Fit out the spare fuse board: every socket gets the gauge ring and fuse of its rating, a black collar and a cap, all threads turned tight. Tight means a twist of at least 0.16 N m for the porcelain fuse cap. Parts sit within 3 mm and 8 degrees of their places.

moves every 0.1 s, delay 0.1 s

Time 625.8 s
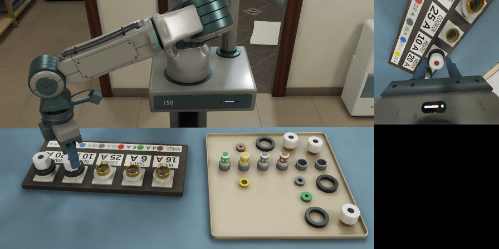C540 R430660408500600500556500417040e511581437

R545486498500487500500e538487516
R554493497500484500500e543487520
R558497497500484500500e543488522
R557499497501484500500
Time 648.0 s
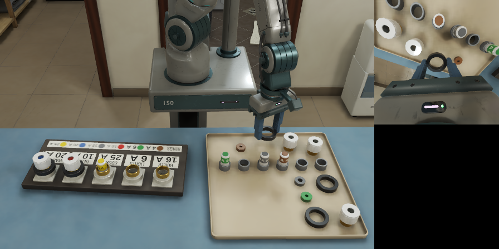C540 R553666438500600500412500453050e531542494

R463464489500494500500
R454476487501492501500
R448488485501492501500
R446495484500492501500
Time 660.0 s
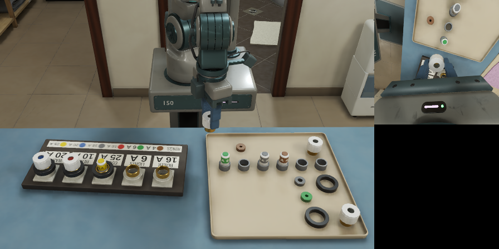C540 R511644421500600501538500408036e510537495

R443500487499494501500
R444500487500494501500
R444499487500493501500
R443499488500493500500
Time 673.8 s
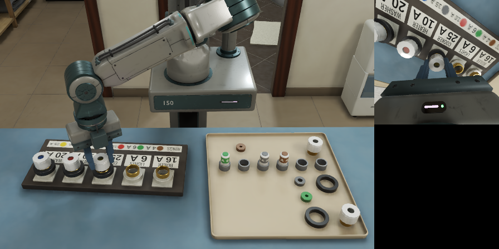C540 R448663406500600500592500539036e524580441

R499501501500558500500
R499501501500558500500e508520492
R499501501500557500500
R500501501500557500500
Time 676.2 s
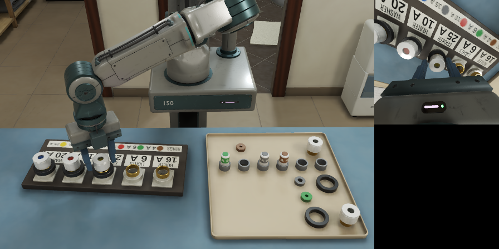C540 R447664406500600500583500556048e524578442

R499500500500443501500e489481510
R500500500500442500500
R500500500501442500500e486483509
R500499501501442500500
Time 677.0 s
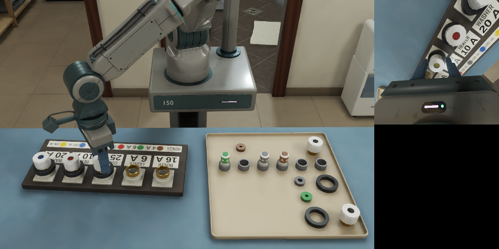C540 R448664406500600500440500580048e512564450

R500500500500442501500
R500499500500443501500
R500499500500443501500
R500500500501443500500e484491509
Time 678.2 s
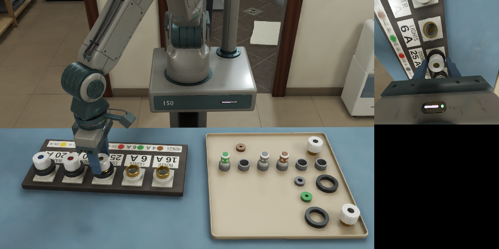C540 R448664406500600500493500400048e491552462

R500500500501442501500
R500500500500455501500e483497509
R500500500500476500500
hold
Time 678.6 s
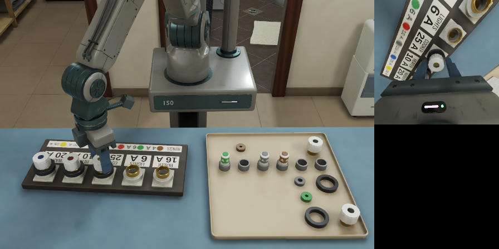C540 R448664406500600500564501423048e486551466

hold
hold
R499500501500501500492
hold
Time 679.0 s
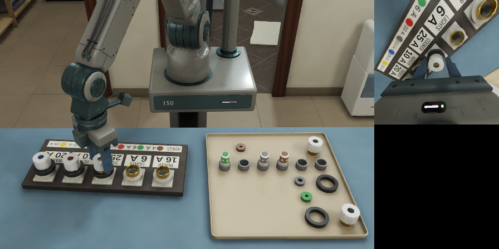C540 R448663406500600500569500427048e484551466

R500500500500500500492
hold
R500500500500500500492
hold
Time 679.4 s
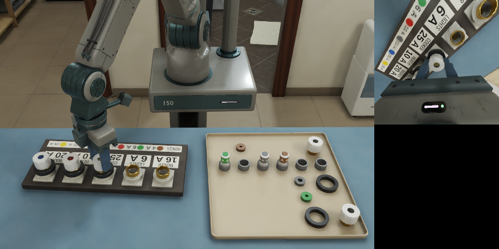C540 R448664406500600500568500427038e484551466

R500500500500512500500
R500500500500533500500
R500500500499550500500
R500500500499557500500
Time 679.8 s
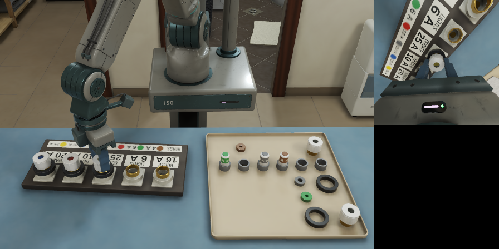C540 R448664406500600500552500415037e485551466

R500500500499557499500
R500500500499557499500e517504491
R500500499499557500500
R500500499499558500500
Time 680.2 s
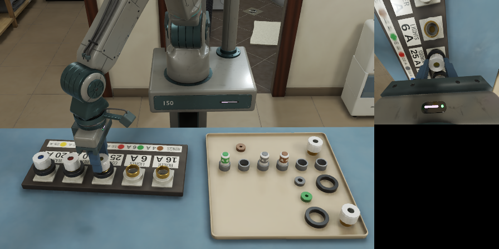C540 R448664406500600501476501403037e491552463

R500500499499557500500
R500500499499557500500
R500500499499557500500e518507490
R500500499499557500500
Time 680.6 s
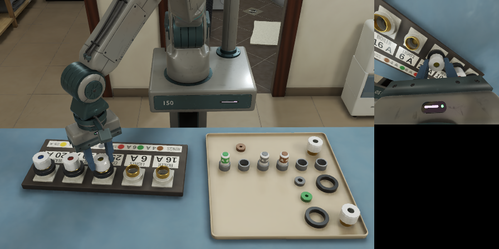C540 R448664406501600501413501451037e497555459

R499500499499557500500
R499501499499558500500
R499501499500558500500e519512488
R499501499500557500500
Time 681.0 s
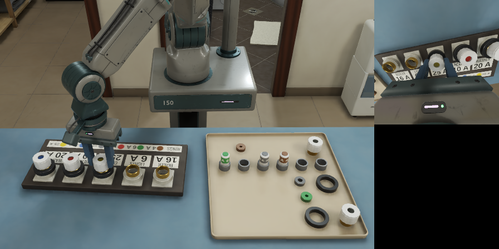C540 R448664406501600500404501529037e504558455

R499501499500557500500
R499501499499557500500e518515489
R499501499499557500500
R499501499500557500500
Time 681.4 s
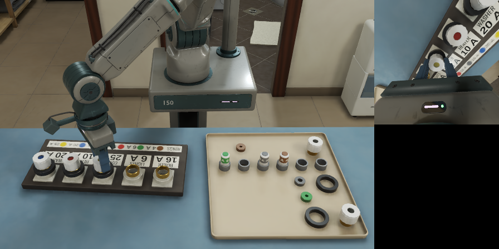C540 R448664406500600500454500589037e512563450

R499501500500558500500
R498501500499558500500e516518488
R498501500499557500500
R498501500500557500500
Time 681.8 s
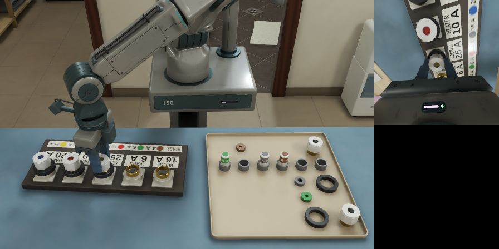C540 R448664406500600500533500594037e518570446

R499501500500557500500e513520490
R499501501500557500500
R499501501500557500500
R499501501500558500500e510520491
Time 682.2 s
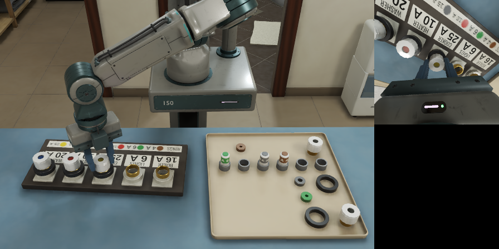C540 R448664406500600500591500542037e523578442

R499501501500558500500
R499501501500558500500
R499501501500552500500e507518492
R500501501500542500500
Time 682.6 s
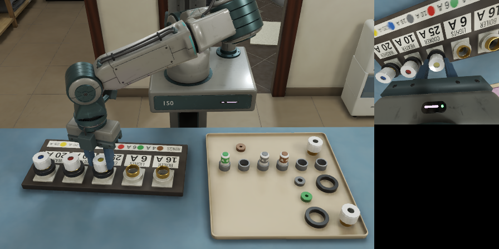C540 R448664406500600500593500464037e527585439

R500501500500534500500
R500501500500531500500
R500501500500524500500
R500501500500513500500
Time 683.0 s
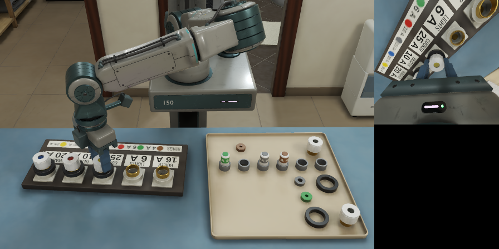C540 R447664406500600500563500422036e528590437

hold
hold
R500501500500502500511
hold
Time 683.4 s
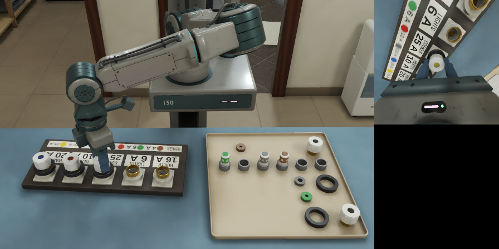C540 R447664406500600500555500416037e529591436

R500501500500501500500
Re501503499
R500498501
R500491500
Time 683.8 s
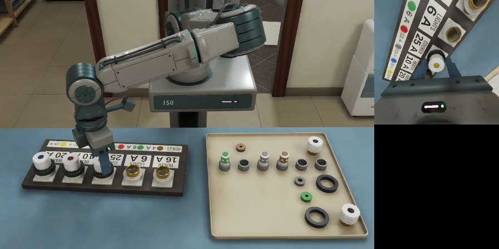C540 R447665406500600500554500416048e529591436

R501483500500500500491
R509477499500497500500
R520476498500492500500
R535481495500487500500e526489517
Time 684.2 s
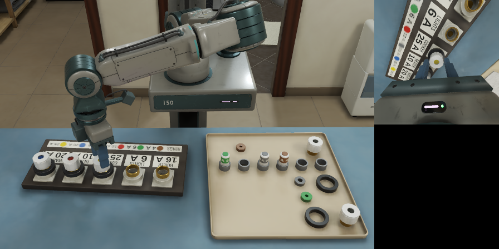C540 R449659406500600500555500416039e530588438

R547488494500484500500e534493520
R554495493500483500500e538495523
R555498494500483500500e536494524
R555500493501482500500e534496524
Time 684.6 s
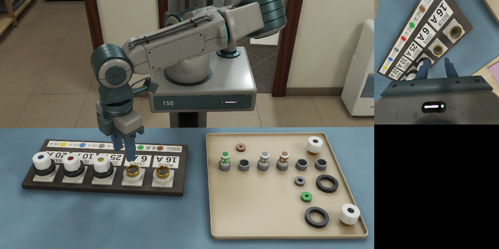C540 R466653404500600500571500429039e543584446

R555500493501482500500e531497525
R555500492500482499500e529498525
R555500493500482499500
R555500492500482500500
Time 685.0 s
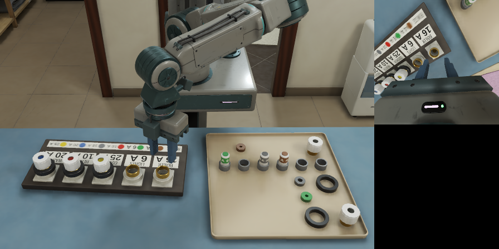C540 R488653401500600500586500449039e556583457

R555500493500483500500
R555500493500483500500e520501523
R555499493500482499500e519502521
R555500492500482499500e517503519
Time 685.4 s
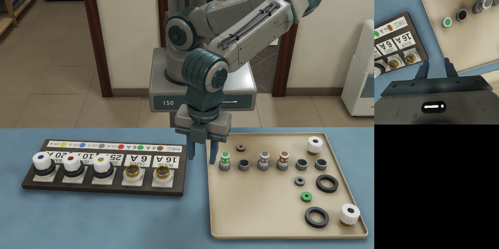C540 R511653398499600500596501472039e565583467

R555500492500482500500e514502518
R555500493500483500500e512502517
R555499493500483500500e511503515
R554499493500482499500e510504512
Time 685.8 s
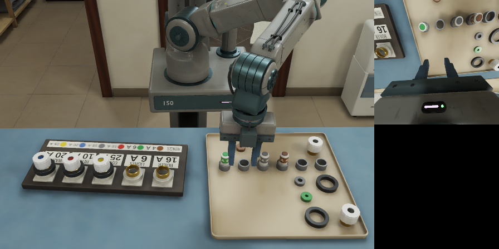C540 R534653396499600500600501497039e572584474

R555502493500482499500
R555504492500482500500
R553508493500483500500
R543516494500486500500e508514501
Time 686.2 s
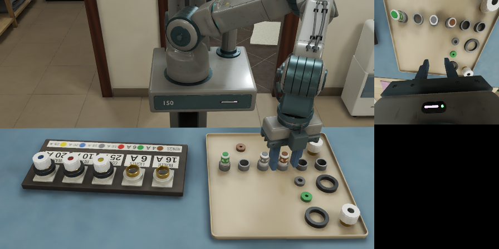C540 R556654393500600500597500522039e575586478

R531522496499490499500e508516499
R516522497499494499500
R506517499
R500509500500500500500
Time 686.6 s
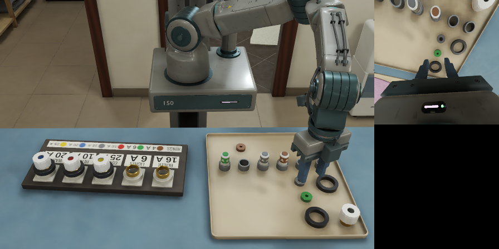C540 R570662391500600500593500537039e578591478

hold
hold
hold
R499500500
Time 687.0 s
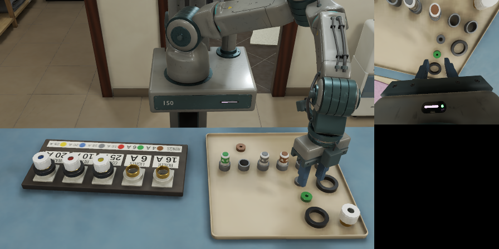C540 R570664391500600500593500537039e579593478

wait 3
R501508499
R502517499
R501527499
R500530499
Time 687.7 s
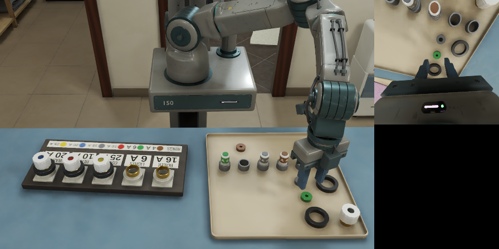C540 R570667391500600500593500537039e579594478

R500526500e504514497
R500517500e503509499
R500508501e502505500
Re501502500
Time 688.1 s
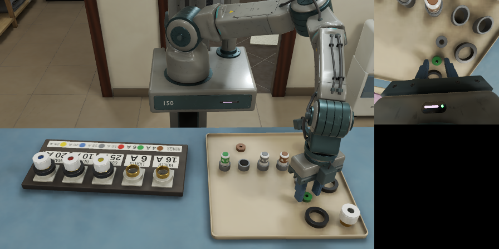C540 R570677391500600500593500537039e580599476

hold
R500500500500500500461
hold
hold
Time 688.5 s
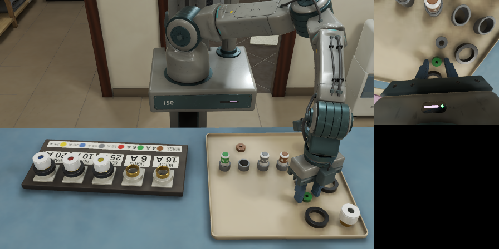C540 R570678391500600500593500537029e581599476

hold
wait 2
R500490500
R499478500
R497463501500498499500
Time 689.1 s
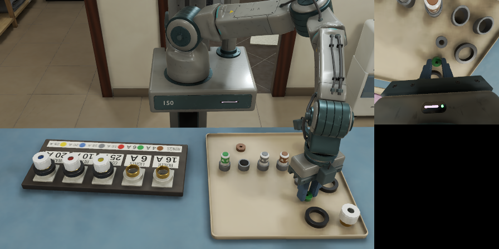C540 R570676391500600500593500537024e580599476

R492453501500495500500e492476504
R482449502500493500500e489473503
R471453504500491500500e487472504
R457464506500490500500e485473502
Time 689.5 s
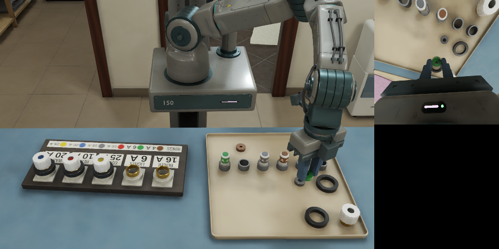C540 R566657391500600500590500544024e577589478

R448476508501490500500e485476499
R443489508501490501500e485480496
R442496508501489501500e484483493
R441500509500489501500e483485491
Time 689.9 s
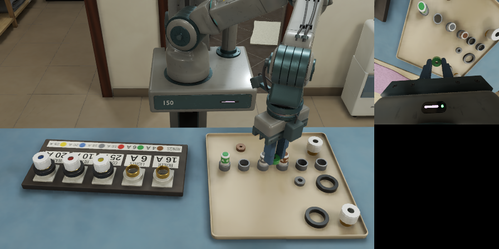C540 R545648394500600500582500557024e571579478

R441500509500490500500e481485490
R441500509500490500500e479486487
R441500508500490500500e477487486
R441500508500490501500e475487484
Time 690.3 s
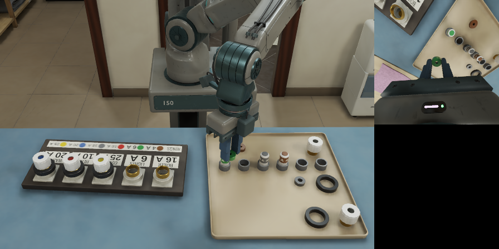C540 R521648397501600500573500568024e563573474

R441500508500490501500e474488483
R441500508500489500500e472489483
R441500509500489500500e469491482
R441500509500490500500
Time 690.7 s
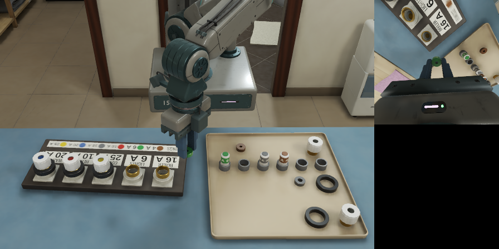C540 R497649400501600500562500578024e552568467

R442501508500490501500
R444503508500490501500
R449506507500490501500e469499482
R464512505500492500500e478503484
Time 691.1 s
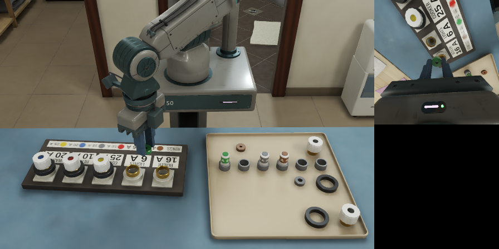C540 R473649404500600500550500587024e538565460

R481517502500494500500
R494517501
R498513501500499501500
R500508500
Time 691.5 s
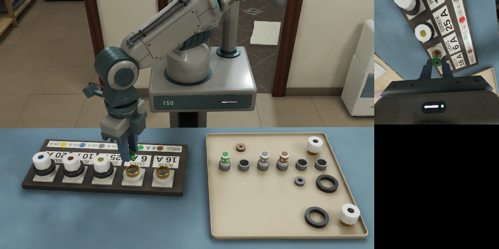C540 R466656405500600500544500590024e532566454

hold
R500500500
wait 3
R500507500
R501514500
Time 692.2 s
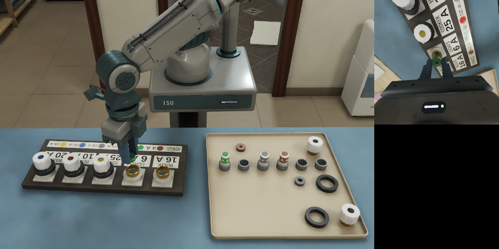C540 R466657405500600500544500590024e532567454

R501518500
R501516500
R500513500
R499510501
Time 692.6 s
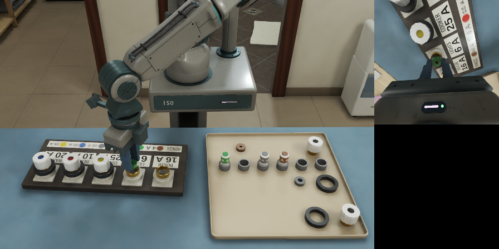C540 R466663405500600500544500590024e532569452

R500507501
R500504500
hold
hold
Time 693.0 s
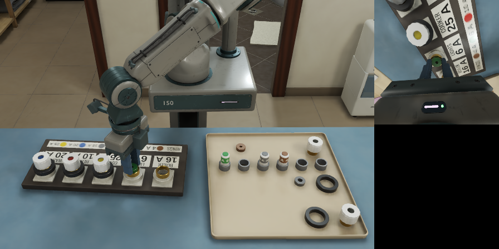C540 R466666405500600500544500590024e532570451

hold
R500500500
hold
R500500500500500500511
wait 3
